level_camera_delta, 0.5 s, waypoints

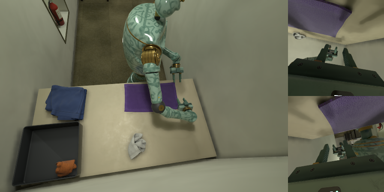R 424 1093 484, -11 47 88, -99 -1 -13, 45. L 409 1089 665, 12 47 -87, 99 0 13, 45. Base. Camera 1186, 9 90 42, 100 -10 0

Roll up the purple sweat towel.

R500513501500500500500 L500512500499500499500 B500500500
